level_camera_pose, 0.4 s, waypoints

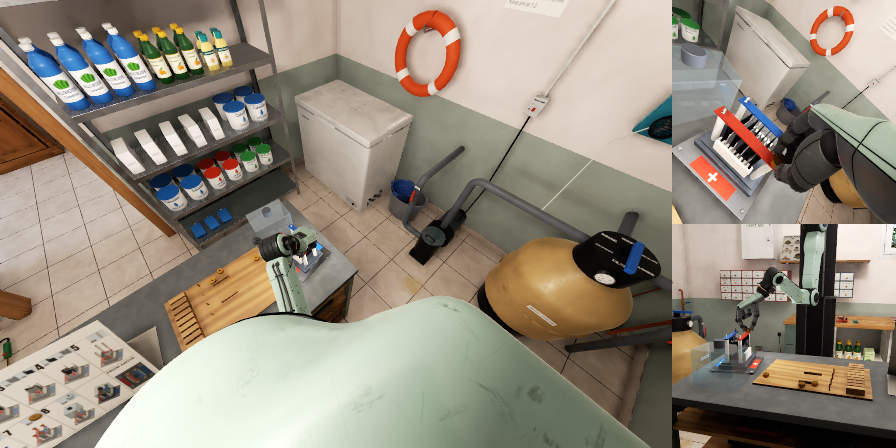R -129 778 426, 0 100 1, 48 0 88, 11, tips 15 40 148, 31 73 150, 8 67 148, -13 52 67. Base. Camera 940, 0 82 58, 100 0 0
R468694357500600501548500588011t500500500i500500500m500500500r500500500 B500500500

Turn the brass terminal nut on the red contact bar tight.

R467695357500600500574500567000t513528489i497482493m499494497r500499500
